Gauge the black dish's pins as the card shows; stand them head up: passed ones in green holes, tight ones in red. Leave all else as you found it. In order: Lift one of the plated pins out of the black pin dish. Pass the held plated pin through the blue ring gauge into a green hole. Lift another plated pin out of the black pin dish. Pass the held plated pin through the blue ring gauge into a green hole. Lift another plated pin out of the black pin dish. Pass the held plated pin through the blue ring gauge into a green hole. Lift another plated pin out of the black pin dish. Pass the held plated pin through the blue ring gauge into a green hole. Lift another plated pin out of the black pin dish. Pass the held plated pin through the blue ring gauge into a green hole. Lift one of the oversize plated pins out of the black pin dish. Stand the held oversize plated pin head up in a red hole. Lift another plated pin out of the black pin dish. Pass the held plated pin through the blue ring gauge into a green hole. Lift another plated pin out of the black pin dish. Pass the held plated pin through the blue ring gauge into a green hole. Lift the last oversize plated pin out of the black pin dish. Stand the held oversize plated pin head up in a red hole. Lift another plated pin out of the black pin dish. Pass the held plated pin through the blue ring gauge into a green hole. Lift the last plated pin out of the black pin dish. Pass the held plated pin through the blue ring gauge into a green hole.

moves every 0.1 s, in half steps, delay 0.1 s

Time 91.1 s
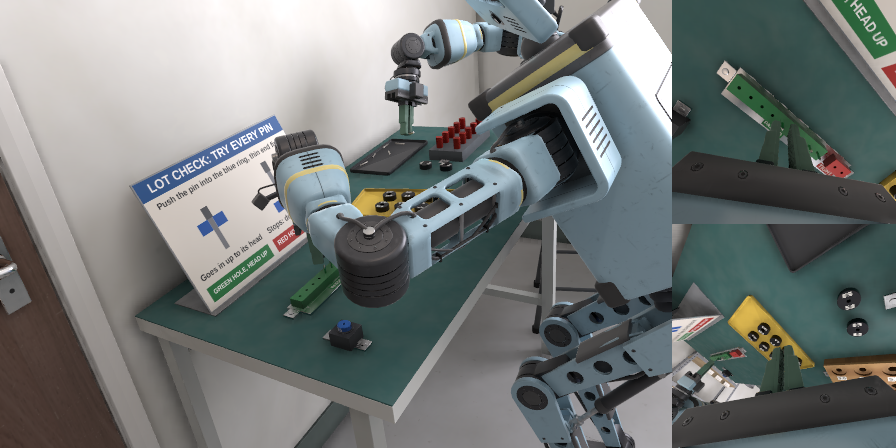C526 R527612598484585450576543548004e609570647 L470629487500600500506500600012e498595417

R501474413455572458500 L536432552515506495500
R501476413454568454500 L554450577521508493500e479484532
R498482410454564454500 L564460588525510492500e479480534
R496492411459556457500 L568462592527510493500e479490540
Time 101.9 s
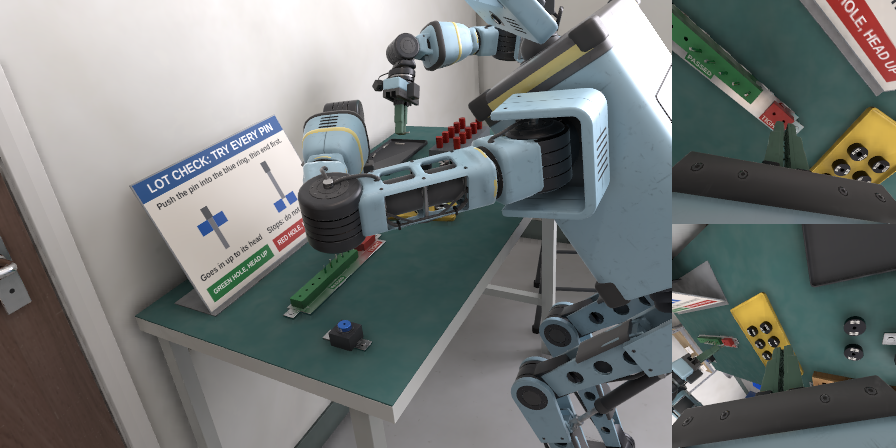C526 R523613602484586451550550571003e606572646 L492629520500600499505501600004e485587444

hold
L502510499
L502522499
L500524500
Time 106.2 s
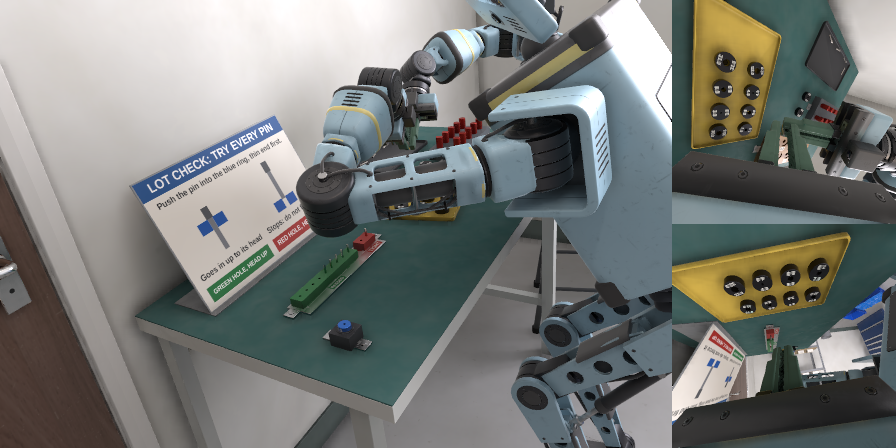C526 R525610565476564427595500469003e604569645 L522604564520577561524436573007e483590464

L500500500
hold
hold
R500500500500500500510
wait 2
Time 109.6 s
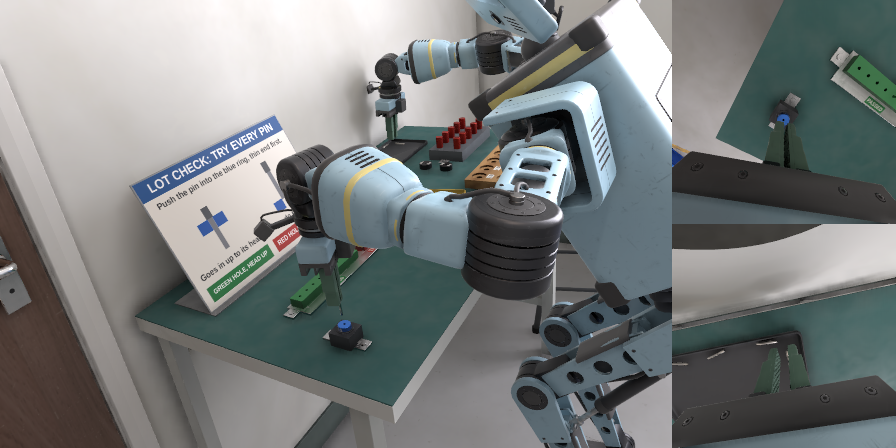C526 R522639675495600503553500585013e595578642 L479624439500600500523500597003e536577386

hold
R524504488498504494500 L500510500
R543508478494508489500 L502522499
R536508482495506491500 L502524499
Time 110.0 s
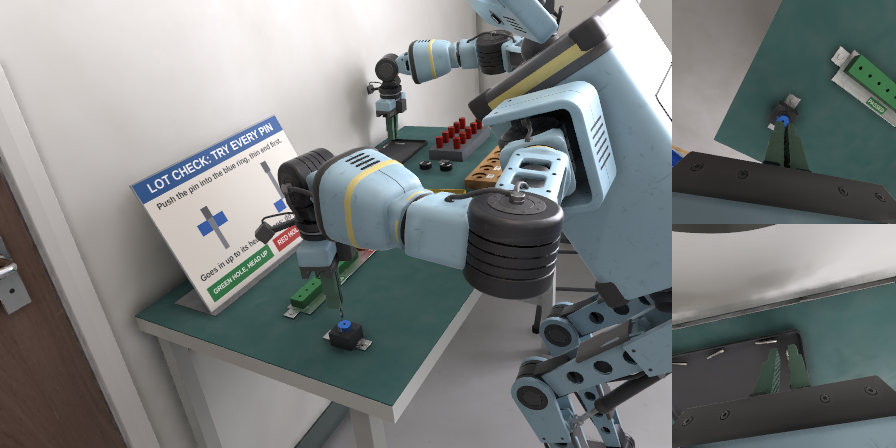C526 R523639674496600503554500584013e596578642 L479626439500600501523499597003e536577386

R513508494 L500518500
R500512500 L498512501
R498516501
R500516500
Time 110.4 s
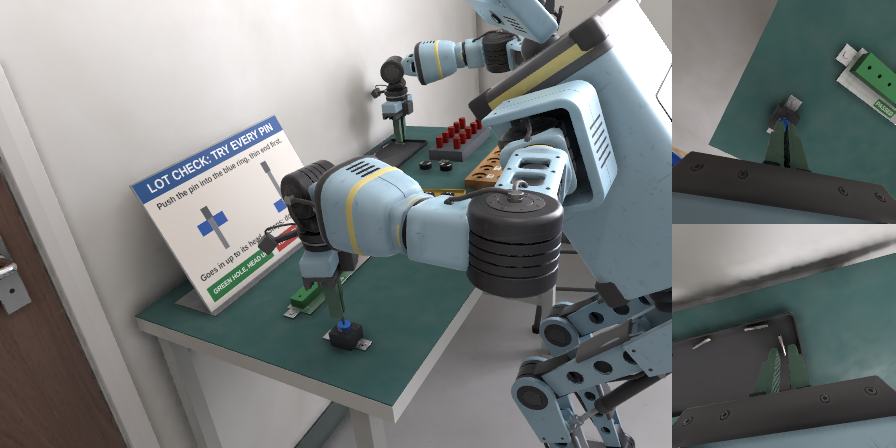C526 R528641672500600501556499583013e599578644 L479630439500600501523499597003e536576386

R500514500
hold
hold
L500514500
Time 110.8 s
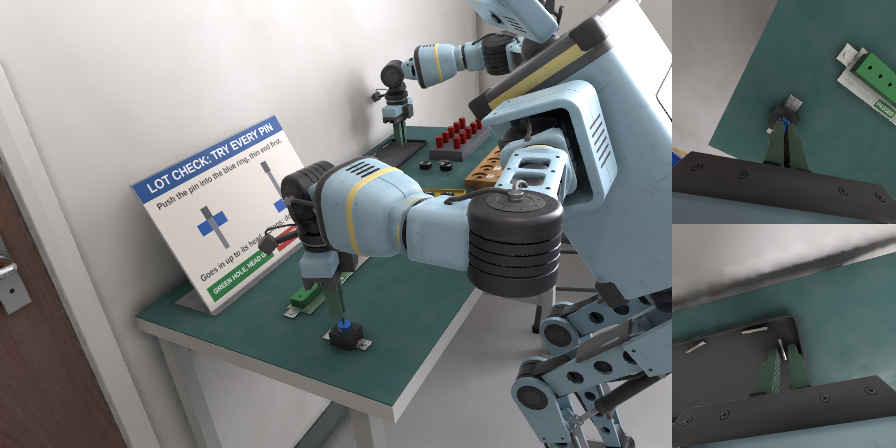C526 R528644672500600501556500583013e599579644 L480630439500600501523499597003e536576386

R500500500500500500487 L500526500
L498524501
L498514501
L500508500
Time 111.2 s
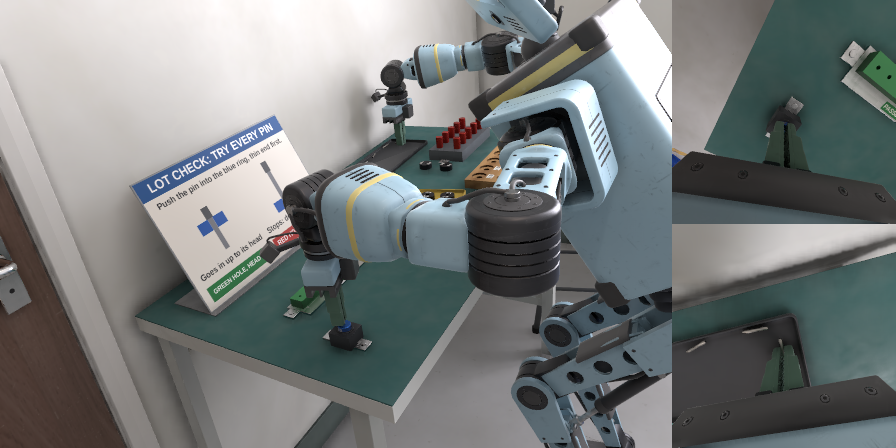C526 R528644672500600500556500583003e599579644 L479634439500600501523499597003e536576386

L500504500
hold
hold
hold
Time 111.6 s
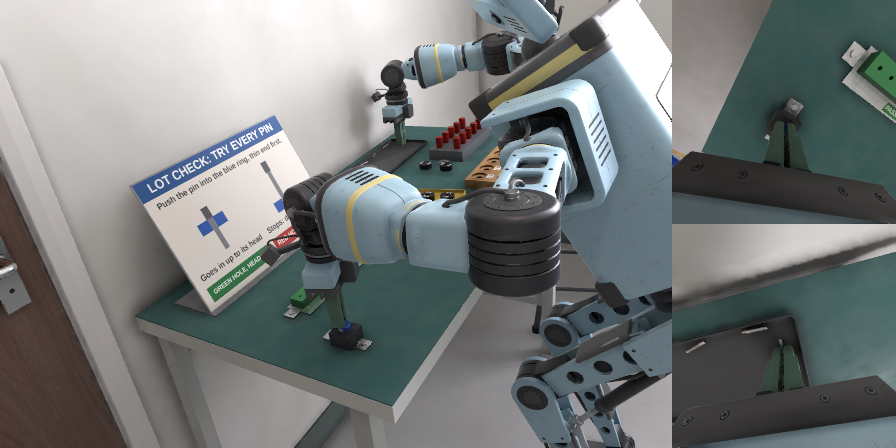C526 R528644672500600500556500583003e599579644 L479634439500600501523499597003e536576386

hold
R499468498e502480499 L500490500
R500436494498496501500e504462499 L500476500
R500412475494486502500 L500464500
R501410451489474504500 L500458500
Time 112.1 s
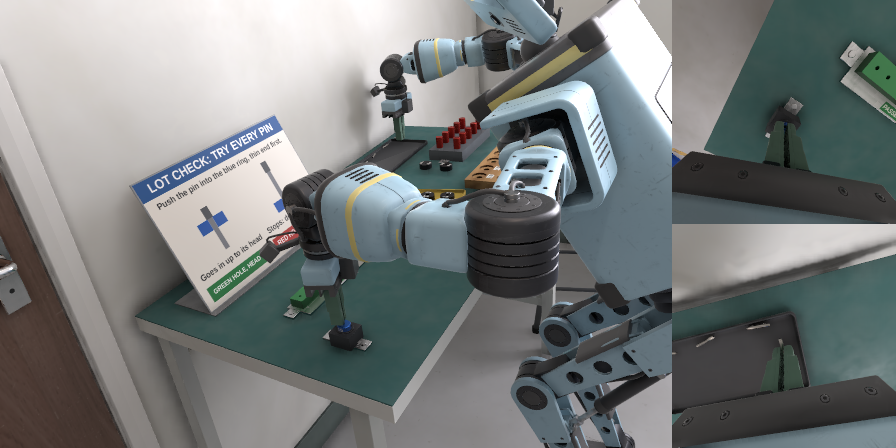C526 R528637671500600500555500584003e600575644 L479632439500600500523500597003e536576386

R501432418482458508500 L500456500
R501456392475444512500 L497456505
R499472380474438517500e531498511 L490472535498496501500
R497476375473436521500 L480488568498492501500
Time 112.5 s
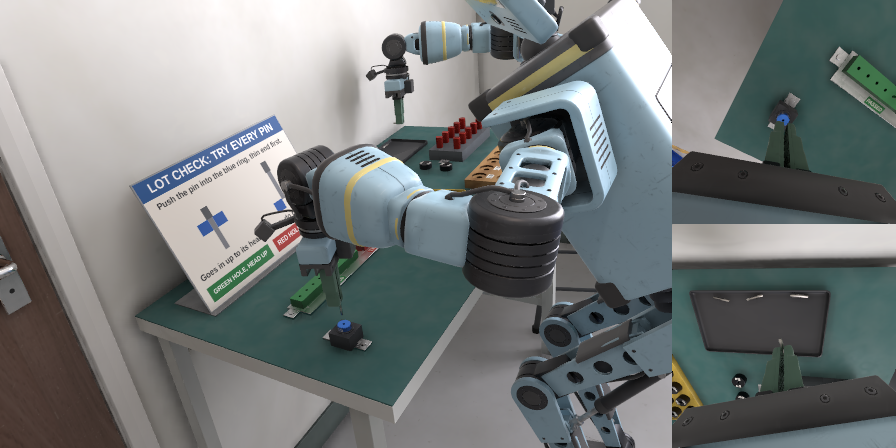C526 R528622655495599487528514595003e605570646 L479623440500600501523499597003e535576387

R498478377474436525500 L473498593500490500500
R499478379476438529500 L469500605500488500500
R500480395480448528500e513514508 L468498609500486500500
R499486418484462522500e506508506 L468498609500486500500
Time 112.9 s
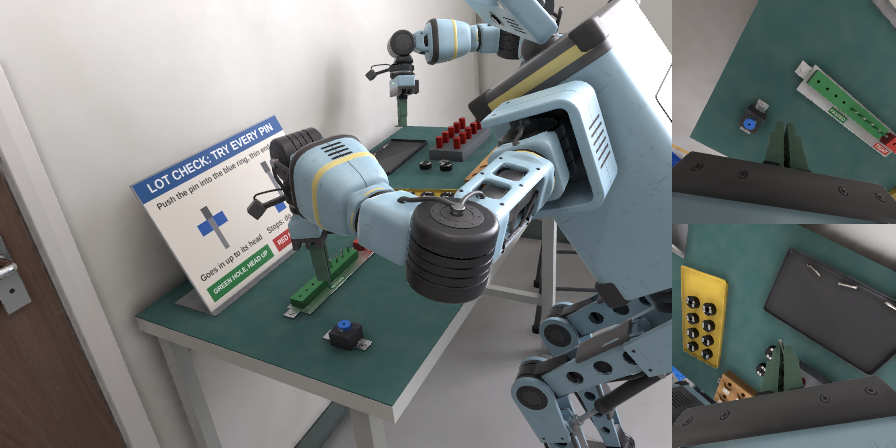C526 R527617629488593466478531593003e610572648 L474621458500600500516500599003e518581396

R500492454491478511500 L471508604501488502500
R501500485497492503500 L475520592501490502500e439520570
L484532556
R500500500 L494538519500498500500
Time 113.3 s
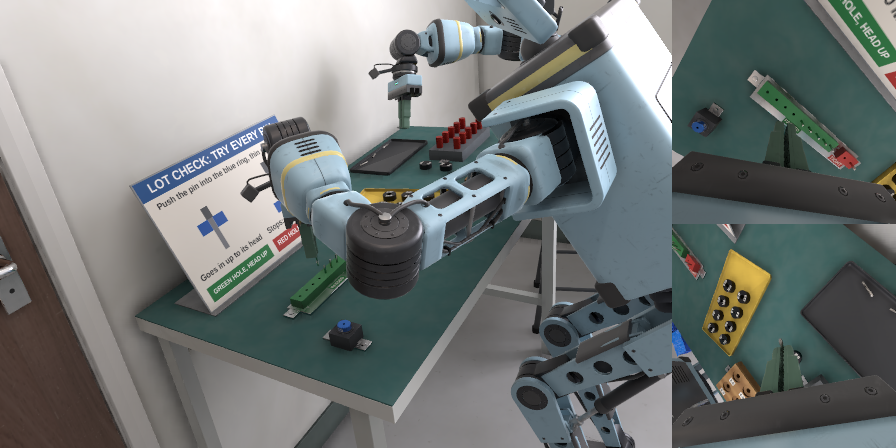C526 R527614618486589457459534584003e611574648 L468623480500600500507500600003e501588413

L500528500
hold
hold
hold
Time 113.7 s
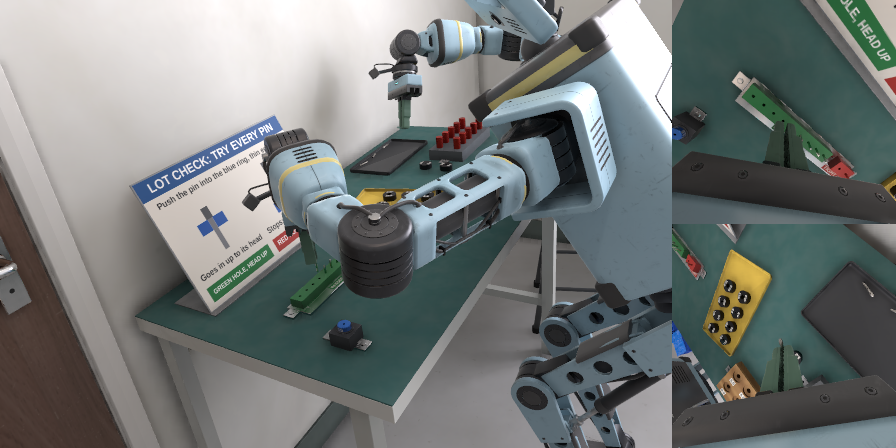C526 R527614618486589457459534585003e611574648 L467628483500600500506500600003e499589414

L500512500
L500522500
L500524500
L500518500
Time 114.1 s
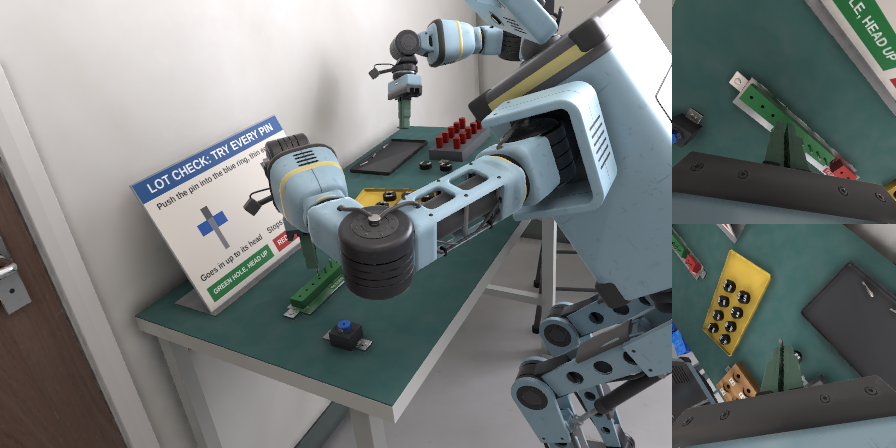C526 R527614618486589457459534585003e611574648 L467631483500600500506500600003e500589414

L499510498
hold
hold
hold
L500510500
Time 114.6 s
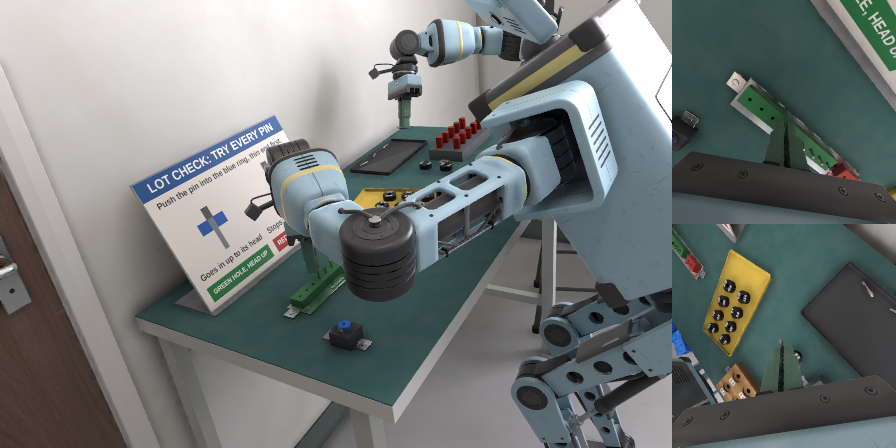C526 R527614618486589457459534585003e611574648 L467633483500600500506500600003e500590413

L500518500500500500510
L500514500500500500509
hold
hold
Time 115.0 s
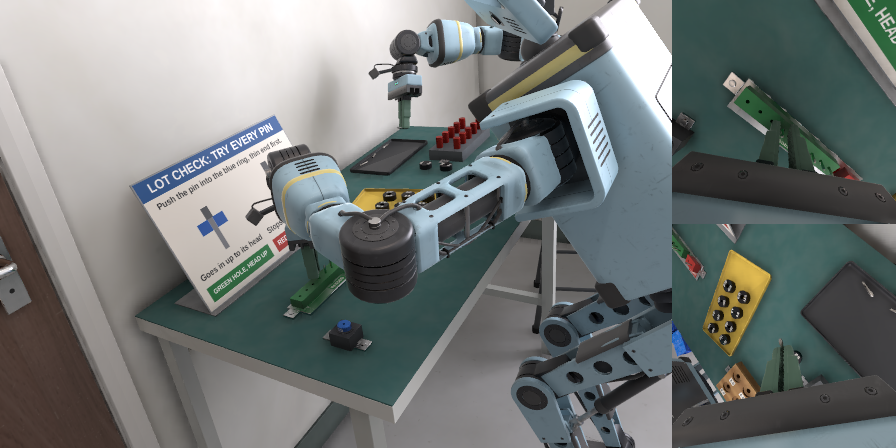C526 R527614618486589457459534585003e611574648 L467636483500600500506500600012e500591413

R500498494499498503500 L500496500
R499492465494484513500 L500478500
R501486430488468523500 L501456504
R500480401486456534500 L508434512504500499500
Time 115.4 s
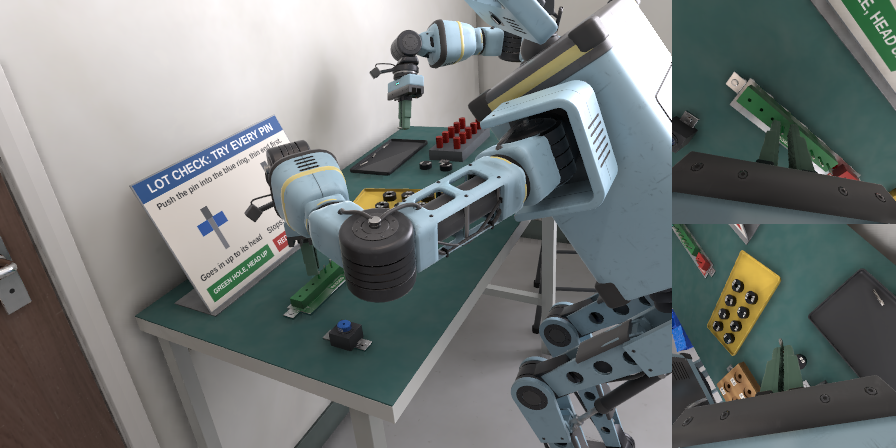C526 R527613613484587453450534580003e611574648 L467632483500600500506500600012e500590413

R498476385484448541500e494520500 L519422525508502498500
R500472376482446548500e491522499 L539430555514506498500
R500472376482450550500e484530497 L558450582522510495500
R497484379484456547500e479534494 L569460595525510492500
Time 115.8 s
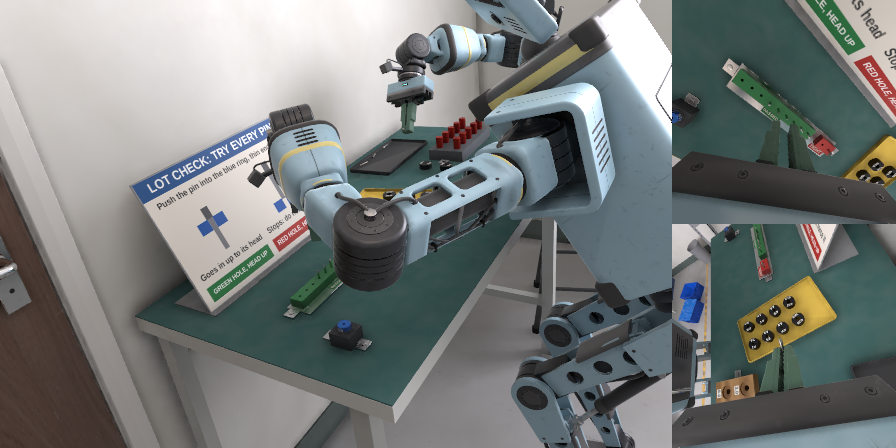C526 R527608588479575437416519551003e610579648 L473618491502600508509492599012e497588417

R495496388488466542500 L569464597525510492500
R491510419493480525500 L567464598527510493500
R490524449 L571466597527510493500
R492518475 L569464597527510493500e476498550
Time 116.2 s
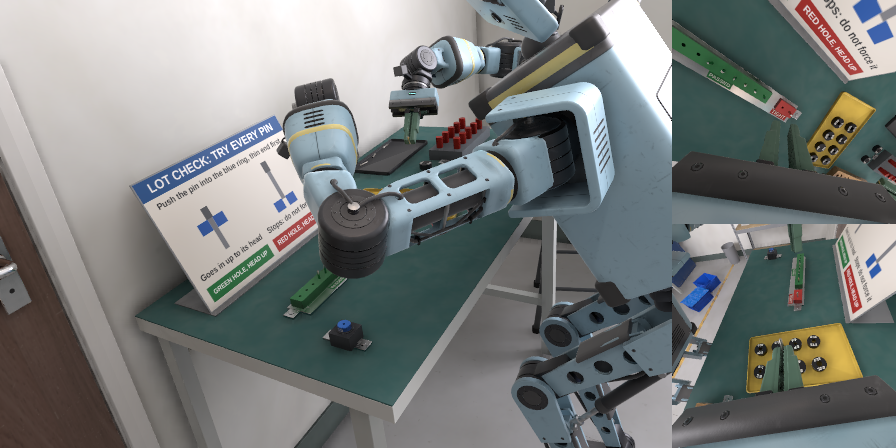C526 R525608567476565428405500531003e604585646 L489609512508596526515473595012e492588426

L569464597528510495500
L569462597528510495500
R501500502 L569462597528508495500
L569462595528508495500
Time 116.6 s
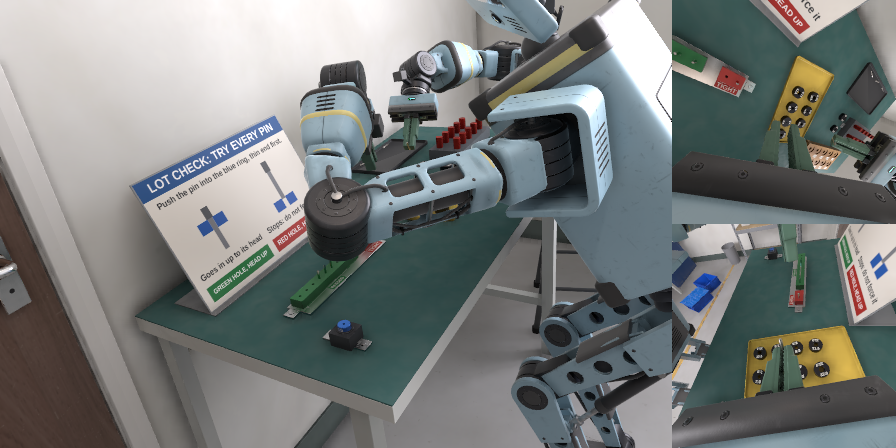C526 R525610565476565428405500532003e602587646 L504601533515589544520454586012e487588439

L567466596528508497500
L562486595525508498500e489506575
L554508590518506498500
R500500500498500501500 L536524566512502498500
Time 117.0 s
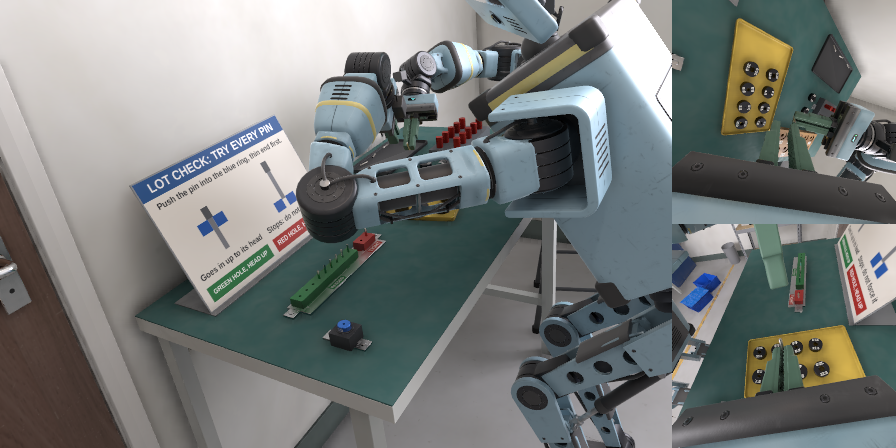C526 R525610565476565428405500532003e602587646 L518597554519579558524439575012e483589455

L517532539
L505524515
L499508504
hold
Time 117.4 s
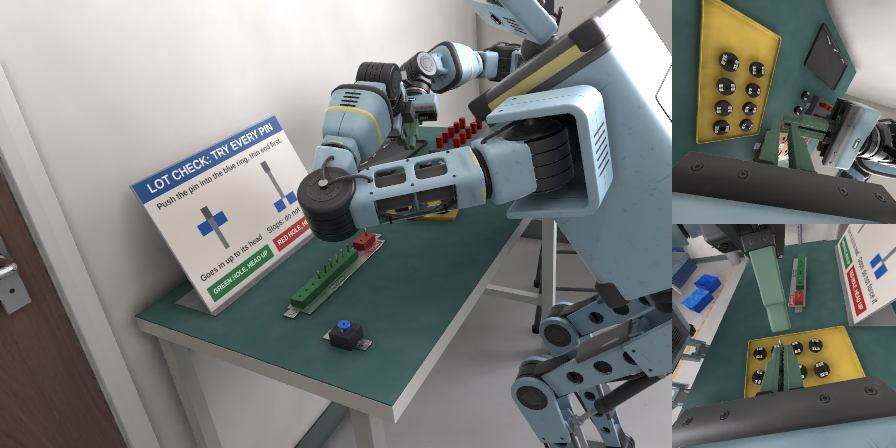C526 R525610565476564427405500532003e602587646 L522601561520577561524436573012e483592463

hold
L503512510498500501500
L506522519496500501500
L505518515
L501508508
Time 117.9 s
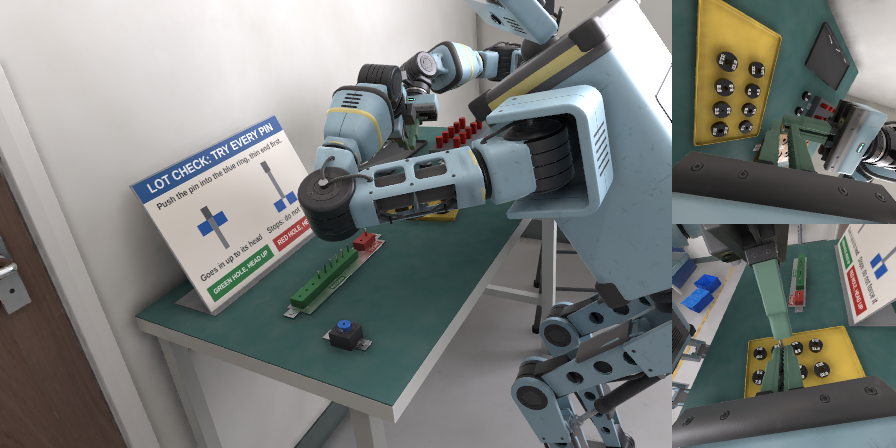C526 R525610565476564427405500532003e602587646 L522604563520577560524437574012e483593466

hold
hold
L500500500500500500488
hold
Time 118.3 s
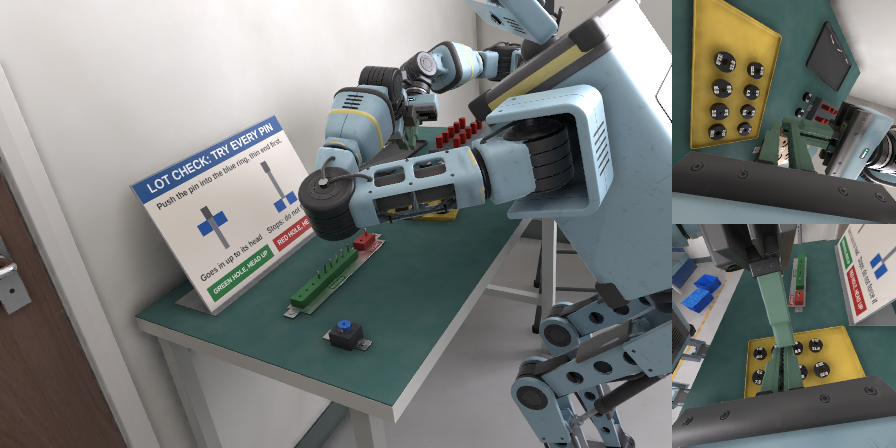C526 R525610565476564427405500532003e602587646 L522605564520578560524437574012e483594467

hold
hold
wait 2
R500500500500500500510
hold
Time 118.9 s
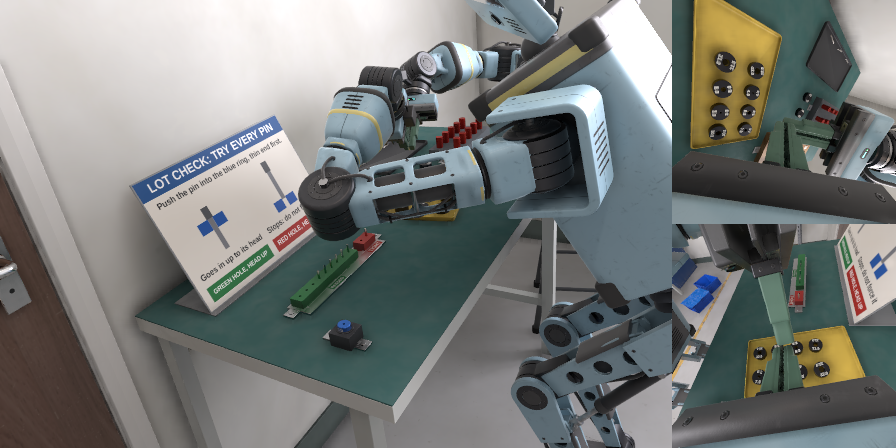C526 R525610565476564427405500532003e602587646 L522605564520578560524437574003e483594467

hold
hold
R503490510 L496490487
R509474529e520482508 L488472462498500501500
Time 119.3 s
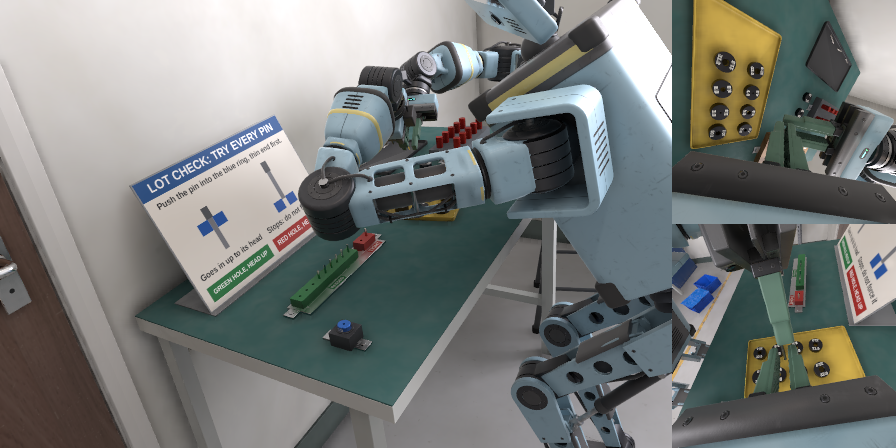C526 R525610566476564427405500532013e602587646 L522605564520578560524437574003e483594467

R516456549 L478470433494500502500
R520444563 L470488407486500502500
R520446563 L463506392482500504500
R517454553 L461512386482498504500
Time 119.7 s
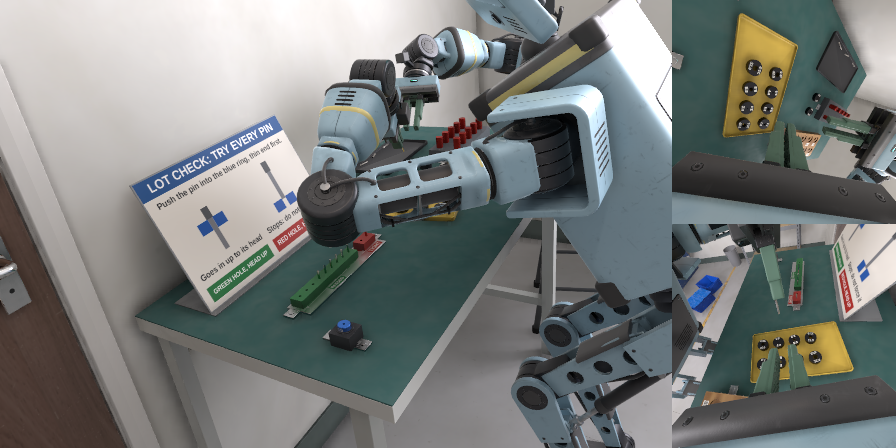C526 R529600577475564427405500532013e608584648 L517600548518582555525442578003e484590455

R511470534 L461516385480498504500e526486397
R506486513 L462516384480498504500
L461514386480498504500
L461514385480498504500
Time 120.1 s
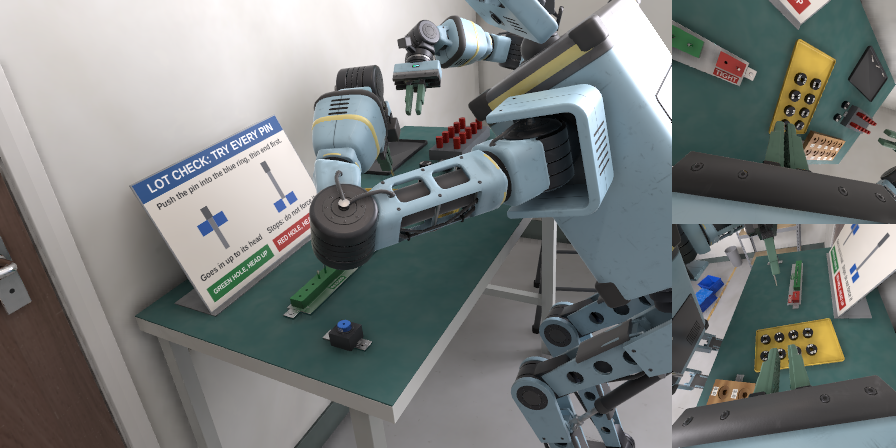C526 R531594583476564427405500532013e612582649 L509604523514589544525454585003e489588433

L461514386480498504500
L461514385481498506500
L461514386481498506500
L461514386480498504500
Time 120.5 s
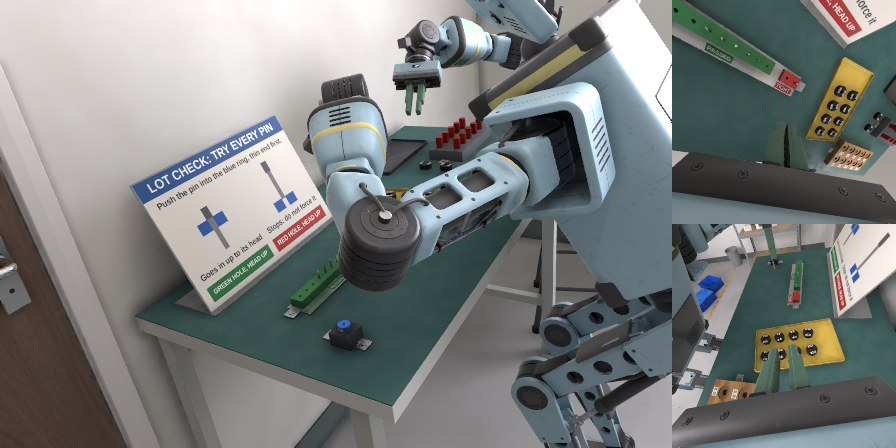C526 R531594583476564427405500532013e612582649 L500606499510594532526466591003e500586413

L462514388480498504500
L461512386481498506500
L461512386481498506500
L461512386481498506500
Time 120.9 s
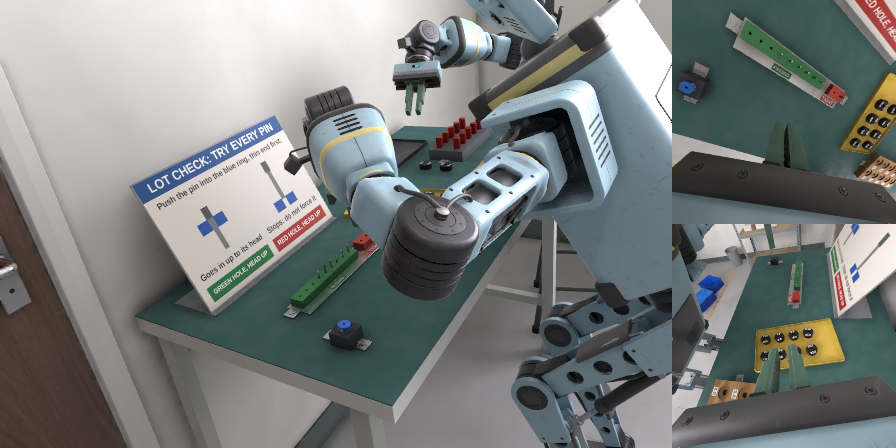C526 R531595583476564427405500532013e612582649 L491609474506598519525480595003e515581398

L461514386483498506500e562484463
L461512386483496506500
L464522394483496506500
L470544413485498505500
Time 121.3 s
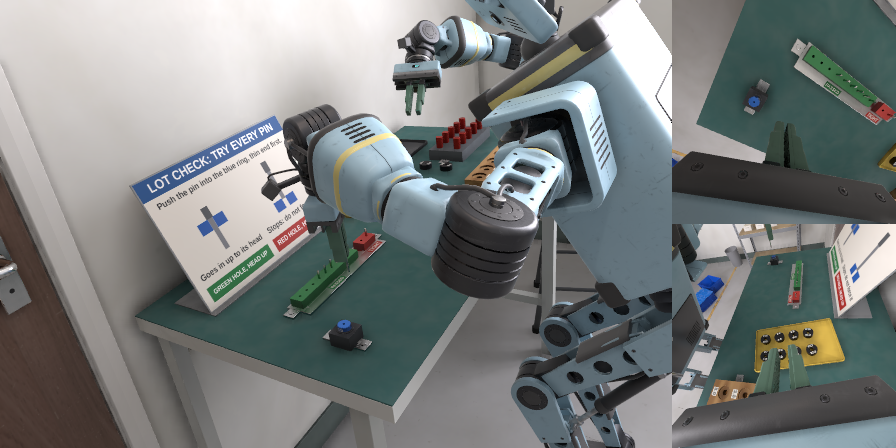C526 R531595583476564427405500532013e612582649 L483612450502600506524493597003e529577389

L478556440489500504500
L489554472
L497538497
L501518502
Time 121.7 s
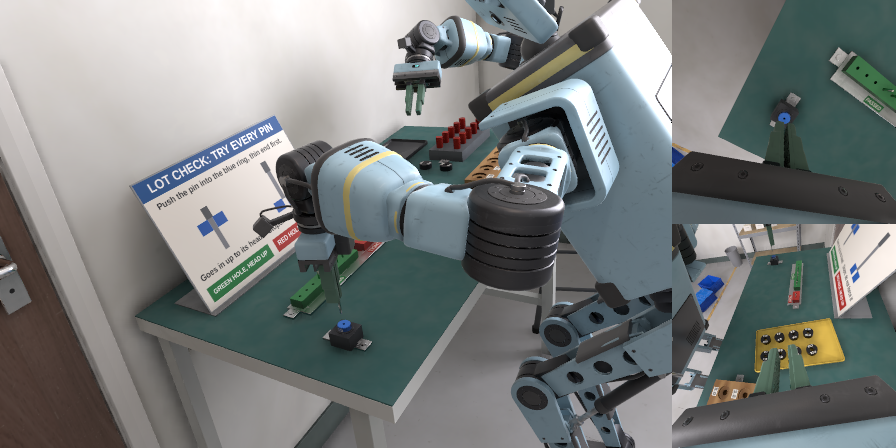C526 R531595583476564427405500532013e612582649 L479623439500600500523500597003e536574387

L501504502
hold
hold
L501512502
L501522502
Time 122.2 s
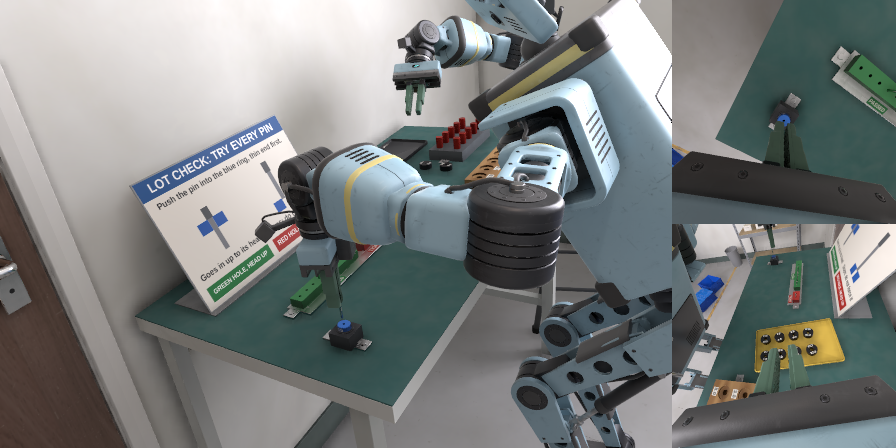C526 R531595583476564427405500532013e612582649 L479625439500600500523500597003e536574387

L499524503
L498520501
L500512500
hold
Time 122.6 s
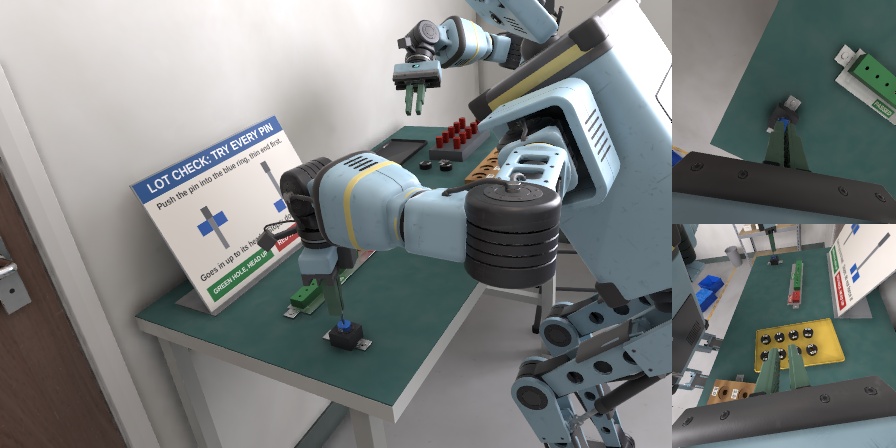C526 R531595583476564427405500532013e612582649 L479629440500600500523500597003e536574387

hold
hold
L500514500
L500526500
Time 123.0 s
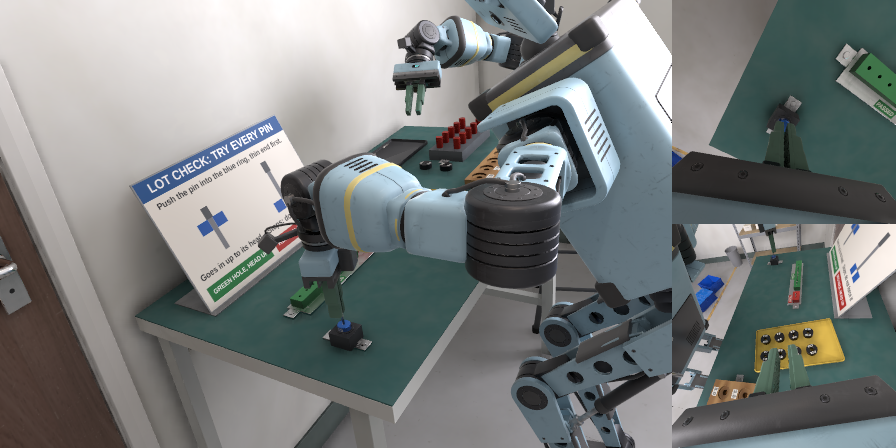C526 R531595583476564427405500532013e612582649 L479630440500600500523500597003e536574387

L500526500
L500516500
L500508500
hold
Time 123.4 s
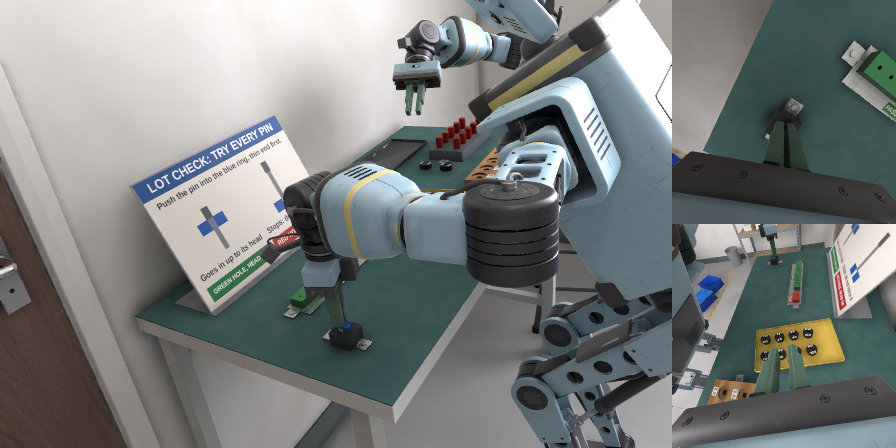C526 R531595583476564427405500532013e612582649 L479634439500600500523500597004e536574387

hold
hold
L500488500e498508501
L500476500
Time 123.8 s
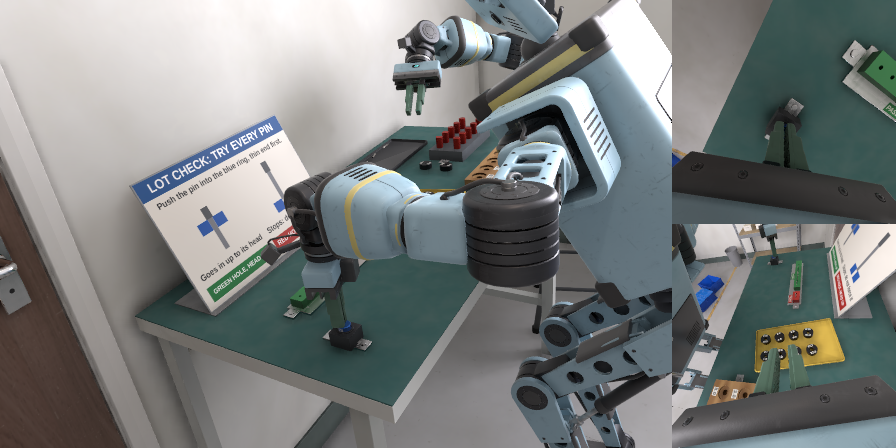C526 R531595583476564427405500532013e612582649 L479634439500600500523500597003e536573387

L500466500
L500460500
L500454500
L497456505500498500500
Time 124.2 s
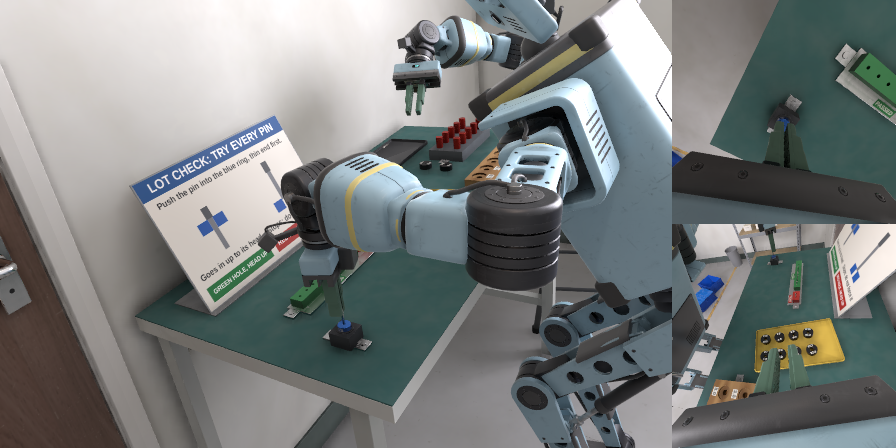C526 R531595583476564427405500532013e612582649 L479628439500600500523500597003e536574387

L487472532500496500500
L475490561500492500500
R498500501 L464498585500488500500
L460498597500488500500
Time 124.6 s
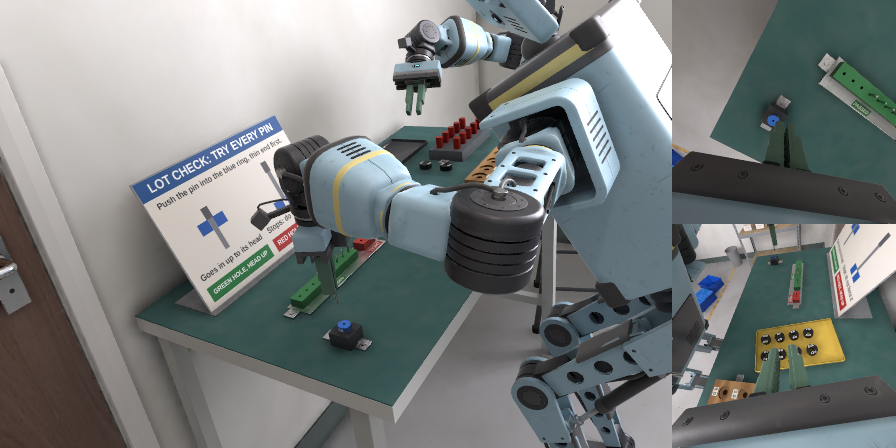C526 R531594583476564427405500532013e612582649 L477621446500600500520500598003e529576390

L461498599500488500500
L461500599500486500500
L463508592501488502500
L468520582501490502500e440526568
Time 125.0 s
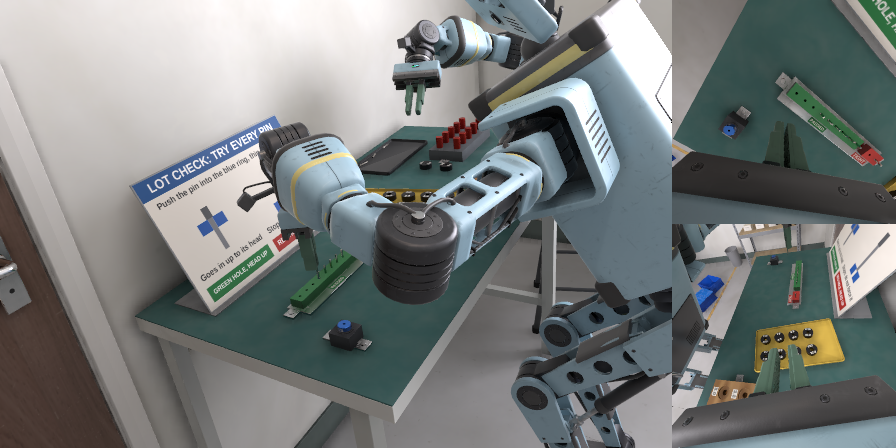C526 R531594583476564427405500532013e612582649 L469621467501600500510500599003e508586404

L482532548e470514537
L493538517e494508508
L499526498
L501510497500500500500
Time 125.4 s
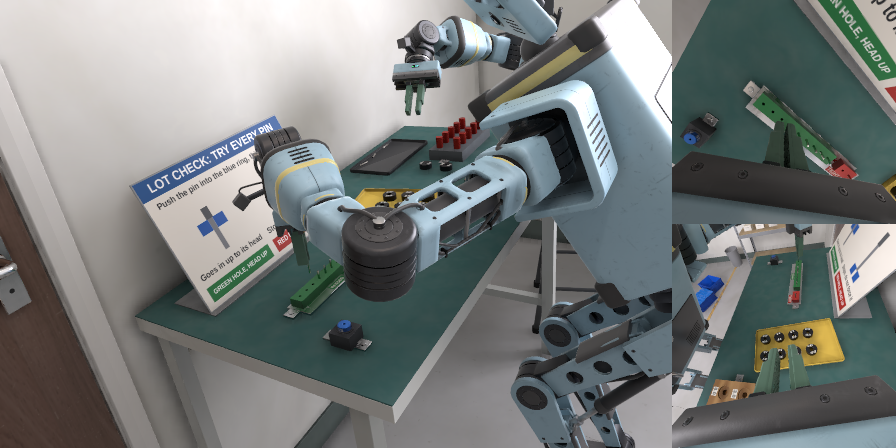C526 R531594583476564427405500532013e612582649 L464627479500600500506500600003e501590413

hold
hold
L500510500
L502520499
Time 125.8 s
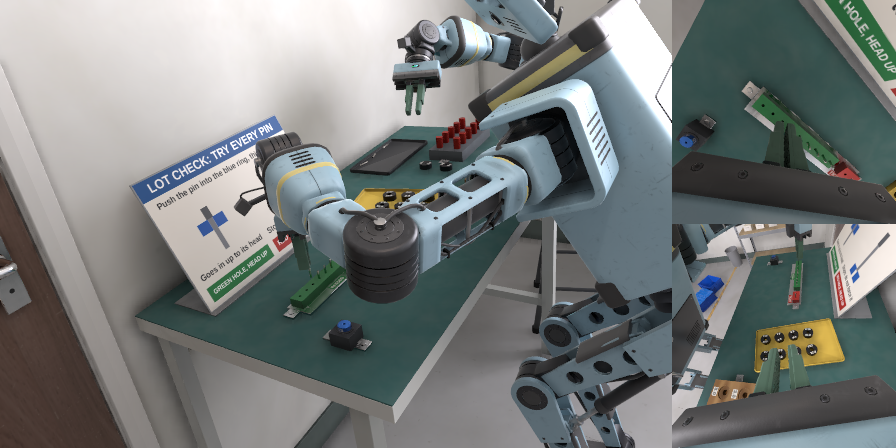C526 R531594583476564427405500532013e612582649 L464628478500600500506500600003e501590412

L502524499
L500518500
L500510500
hold
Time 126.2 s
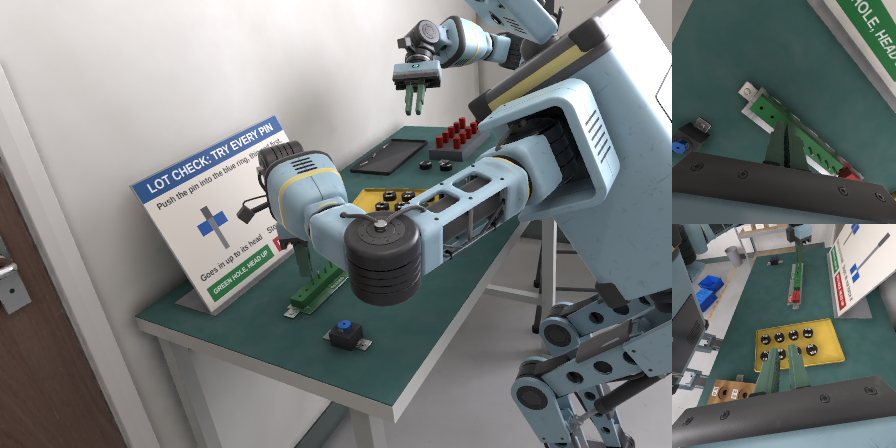C526 R531594583476564427405500532013e612582649 L464632478500600500506500600003e501591412

hold
hold
L500510500
L500518500500500500510
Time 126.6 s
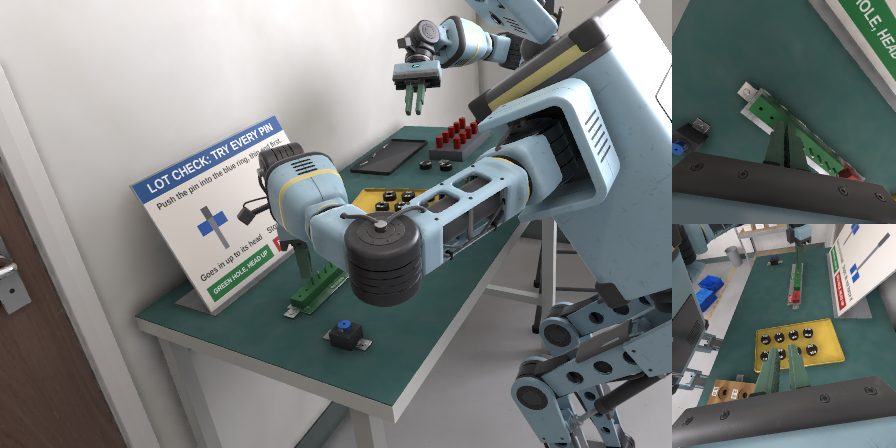C526 R531594583476564427405500532013e612582649 L464633478500600500506500600003e501591412

L500514500500500500509
hold
hold
L500496500
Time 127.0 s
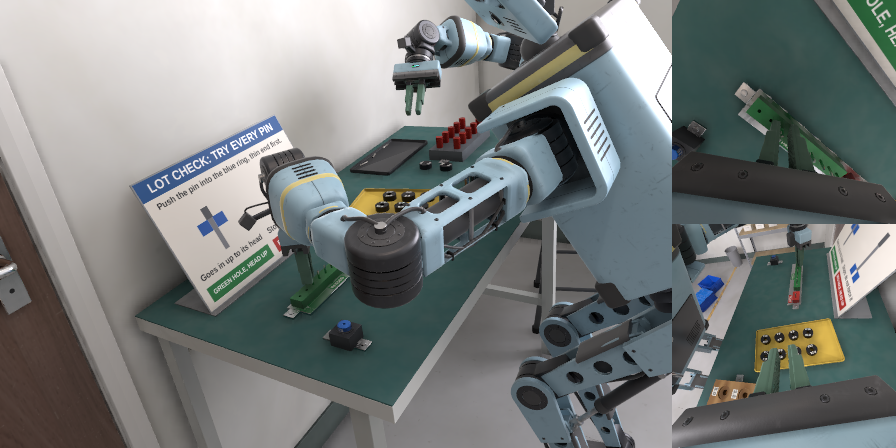C526 R531594583476564427405500532013e612582649 L465636478500600500506500600012e502591411

L500478500
L500456500
L505434509502500499500
L516424522506502498500
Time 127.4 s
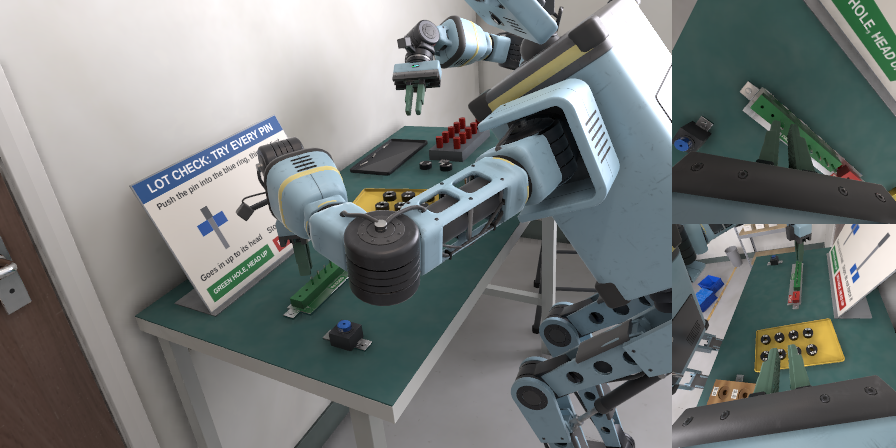C526 R531594583476564427405500532013e612582649 L465629478500600500506500600012e501591412

L535434550511506496500
L554452575519508494500
L562464589523508493500e479496532
L566468592523508493500
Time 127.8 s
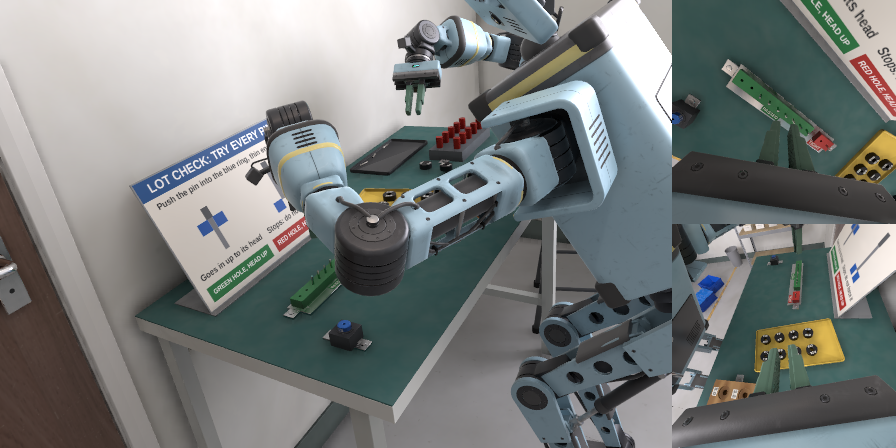C526 R531594583476564427405500532013e612582649 L473616491503599511510489599012e498589417

L565470590523508495500
L566470592523510495500
L565468590523510495500
L566468592523508495500
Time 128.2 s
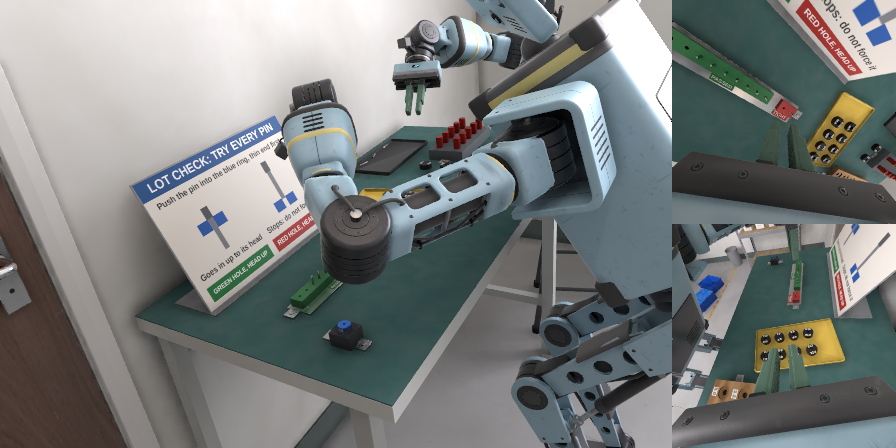C526 R531594583476564427405500532013e612582649 L488609511509596527516472595012e493590425

L565468590525508494500e477500554
L565466590526508496500e479498557
L563466591524508496500e479500564
L564466593524508496500
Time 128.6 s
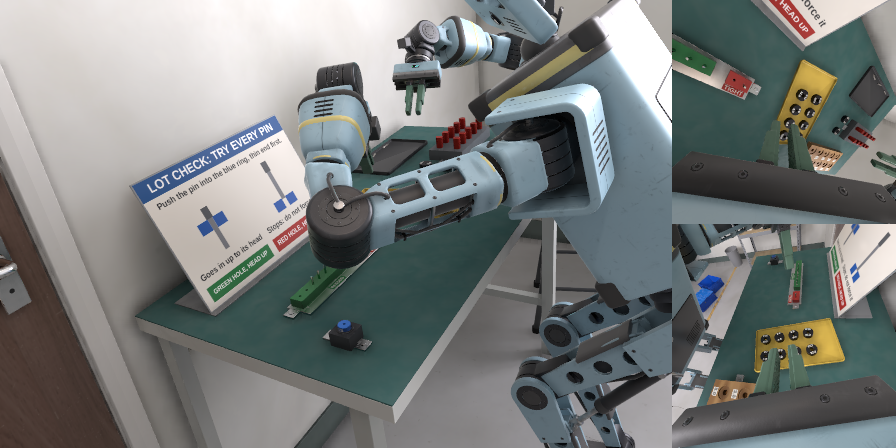C526 R531594583476564427405500532013e612582649 L502602530514589543520455587012e487590438

L565468590524508496500
L563470591526508496500
L556492587522506497500
L547516579515504499500
